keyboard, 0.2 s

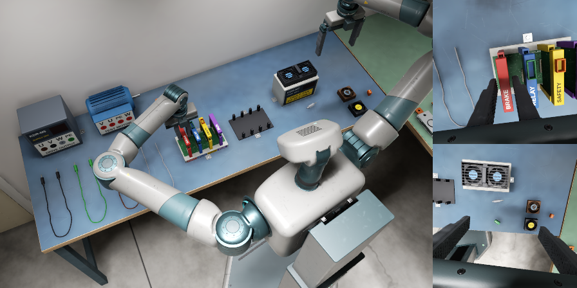R 408 1122 1078, 0 100 0, 94 0 33, 128. L -178 1368 853, 1 100 1, 92 -1 40, 28. Base. Camera 1478, -3 86 51, 100 3 0

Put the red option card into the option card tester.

L> r1 x1
